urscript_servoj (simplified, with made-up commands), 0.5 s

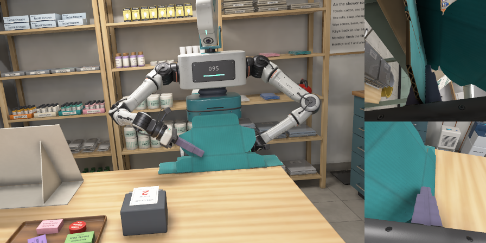R joints 45 45 -47 87 111 -69 112, 493 -106 68, 1 83 -56, 100 0 0, 0. L joints 45 42 -114 109 -83 -55 39, 402 5 1, 71 -70 0, 0 0 100, 3. Torso joints 403. Base. Camera 1736 -170 497, -97 0 -23, 2 100 -7
right: servoj([0.7863, 0.7894, -0.8249, 1.5243, 1.9287, -1.2060, 1.9472])
right: rq_move(255)
left: servoj([0.7932, 0.7309, -1.9960, 1.8970, -1.4452, -0.9576, 0.6808])
left: rq_move(250)
set_torso([0.403])
set_base([0.000, 0.000, 0.0000])

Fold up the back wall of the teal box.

right: servoj([0.7753, 0.7750, -0.8318, 1.5037, 1.9191, -1.1996, 1.9272])
left: servoj([0.7930, 0.7282, -1.9934, 1.8949, -1.4417, -0.9588, 0.6796])
left: rq_move(255)
set_base([0.000, 0.000, -0.0001])
